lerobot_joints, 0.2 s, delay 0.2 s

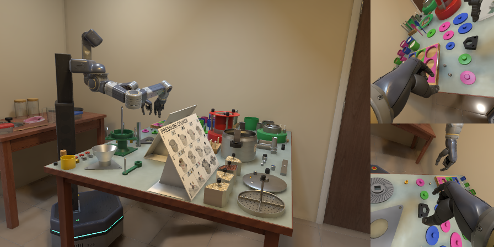R joints 53 77 -78 85 108 -82 -60, 477 -185 164, -1 0 -100, 2 100 0, 50, tips 14 2 125, 15 91 126, 7 43 74, -10 40 66, -22 39 59. L joints 38 75 -89 111 46 -75 56, 471 61 132, 0 0 -100, -95 33 0, 15, tips 15 -26 125, 15 -69 126, 6 -43 75, -10 -40 67, -21 -39 60. Torso joints 560. Base. Camera -88 -1876 493, 41 89 -21, 91 -41 4
{"right_j1.pos": 53.3, "right_j2.pos": 77.5, "right_j3.pos": -77.7, "right_j4.pos": 84.5, "right_j5.pos": 108.3, "right_j6.pos": -81.8, "right_j7.pos": -59.6, "right_grip.pos": 52, "right_thumb_x.pos": 14.5, "right_thumb_y.pos": 2.3, "right_thumb_z.pos": 124.7, "right_index_x.pos": 14.9, "right_index_y.pos": 91.2, "right_index_z.pos": 125.5, "right_middle_x.pos": 6.5, "right_middle_y.pos": 43.3, "right_middle_z.pos": 73.9, "right_ring_x.pos": -10.0, "right_ring_y.pos": 40.1, "right_ring_z.pos": 66.0, "right_little_x.pos": -21.7, "right_little_y.pos": 39.4, "right_little_z.pos": 59.3, "left_j1.pos": 37.8, "left_j2.pos": 74.8, "left_j3.pos": -88.8, "left_j4.pos": 111.4, "left_j5.pos": 46.1, "left_j6.pos": -74.7, "left_j7.pos": 56.1, "left_grip.pos": 16, "left_thumb_x.pos": 15.2, "left_thumb_y.pos": -25.5, "left_thumb_z.pos": 124.7, "left_index_x.pos": 14.9, "left_index_y.pos": -68.6, "left_index_z.pos": 125.8, "left_middle_x.pos": 6.2, "left_middle_y.pos": -43.3, "left_middle_z.pos": 74.5, "left_ring_x.pos": -10.0, "left_ring_y.pos": -39.9, "left_ring_z.pos": 66.6, "left_little_x.pos": -21.5, "left_little_y.pos": -38.8, "left_little_z.pos": 60.0, "t1.pos": 559.5, "forward.pos": 0.0, "left.pos": 0.0, "turn_left.pos": 0.0}

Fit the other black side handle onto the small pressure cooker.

{"right_j1.pos": 41.1, "right_j2.pos": 73.8, "right_j3.pos": -80.0, "right_j4.pos": 66.7, "right_j5.pos": 107.7, "right_j6.pos": -86.3, "right_j7.pos": -81.2, "right_grip.pos": 52, "right_thumb_x.pos": 15.3, "right_thumb_y.pos": 2.5, "right_thumb_z.pos": 124.6, "right_index_x.pos": 15.0, "right_index_y.pos": 90.6, "right_index_z.pos": 125.5, "right_middle_x.pos": 6.6, "right_middle_y.pos": 43.7, "right_middle_z.pos": 73.4, "right_ring_x.pos": -10.1, "right_ring_y.pos": 40.0, "right_ring_z.pos": 66.0, "right_little_x.pos": -21.8, "right_little_y.pos": 39.5, "right_little_z.pos": 58.9, "left_j1.pos": 27.8, "left_j2.pos": 68.6, "left_j3.pos": -93.6, "left_j4.pos": 100.8, "left_j5.pos": 35.2, "left_j6.pos": -72.6, "left_j7.pos": 64.8, "left_grip.pos": 16, "left_thumb_x.pos": 15.3, "left_thumb_y.pos": -24.5, "left_thumb_z.pos": 124.7, "left_index_x.pos": 14.7, "left_index_y.pos": -68.7, "left_index_z.pos": 125.8, "left_middle_x.pos": 6.2, "left_middle_y.pos": -43.3, "left_middle_z.pos": 74.6, "left_ring_x.pos": -10.0, "left_ring_y.pos": -40.0, "left_ring_z.pos": 66.7, "left_little_x.pos": -21.0, "left_little_y.pos": -38.8, "left_little_z.pos": 60.4, "t1.pos": 559.4, "forward.pos": -0.2, "left.pos": -0.2, "turn_left.pos": 0.0}
